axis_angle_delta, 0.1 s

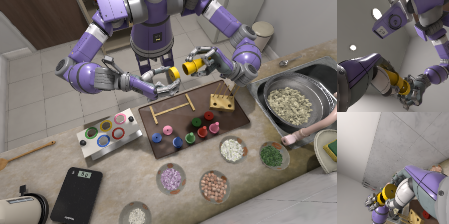R 475 -75 399, -17 98 1, 98 17 -9, 42, tips 15 18 124, 24 76 126, 6 75 125, -10 43 56. L 461 3 398, 14 -99 4, 67 7 -74, 33, tips 14 -22 124, 23 -70 125, 5 -70 125, -10 -43 56. Base. Camera 806 -199 855, -42 13 -90, 34 94 -2

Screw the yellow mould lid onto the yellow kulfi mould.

right position: -0.1 0.2 0.0; gripper: 2.8; thumb: 0.3 3.1 -0.9; index: -0.2 -1.7 -0.3; middle: 0.0 -1.6 -0.5; ring: 0.0 0.0 0.0
left position: -0.1 0.0 0.0; rotation: -0.90 -0.41 -0.15 0.2; gripper: 1.8; thumb: 0.2 -2.9 -0.9; index: -0.2 1.6 -0.4; middle: 0.0 1.7 -0.7; ring: 0.0 0.0 0.0
base: 0.0 0.0 0.0
